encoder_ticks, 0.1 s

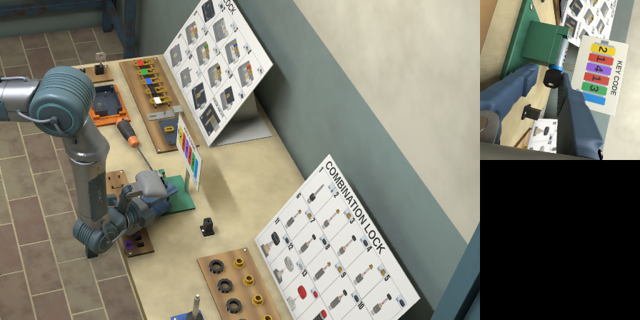R joints 22 70 106 -57 -79 99, 658 -33 73, 81 56 -17, 19 1 98, 38. Torso joints 312. Camera 309 -1339 1515, 27 67 -69, 96 -25 12
2299,2846,3258,1396,1154,3170,38,312

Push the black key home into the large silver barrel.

2300,2846,3258,1394,1154,3170,38,312
